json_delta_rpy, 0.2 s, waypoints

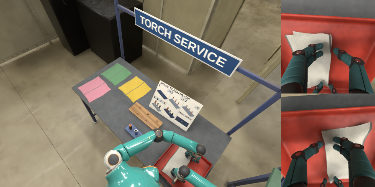R 296 -111 883, 1 1 -100, 1 100 1, 26, tips 0 -23 145, 12 20 147, -12 21 147. L 476 -113 886, -1 0 -100, -1 -100 0, 26, tips 0 22 146, 12 -20 147, -12 -21 146. Base. Camera -2 -24 2166, 42 40 -82, 70 -72 0

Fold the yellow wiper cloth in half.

{"right": {"position": {"x": 0.0, "y": -2.8, "z": 5.0}, "grip": 0.24, "thumb": {"thumb_x": 0.0, "thumb_y": -3.0, "thumb_z": 0.0}, "index": {"index_x": 0.0, "index_y": 4.0, "index_z": 0.0}, "middle": {"middle_x": 0.0, "middle_y": 4.0, "middle_z": 0.0}}, "left": {"position": {"x": 0.0, "y": -2.8, "z": 4.0}, "grip": 0.24, "thumb": {"thumb_x": 0.0, "thumb_y": 3.0, "thumb_z": 0.0}, "index": {"index_x": 0.0, "index_y": -4.0, "index_z": 0.0}, "middle": {"middle_x": 0.0, "middle_y": -4.0, "middle_z": 0.0}}, "base": {"forward": 0.0, "left": 0.1, "turn_left": 0.0}}
